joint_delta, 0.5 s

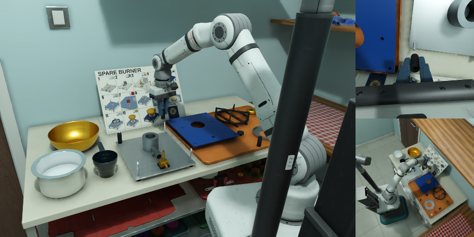R joints -28 38 83 -1 60 0, 600 285 121, 0 -1 -100, -47 88 -1, 16. Torso joints 435. Base. Camera -451 436 585, 89 -18 -42, -19 -98 3

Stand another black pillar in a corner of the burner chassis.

R489498534469469528495 B500500500
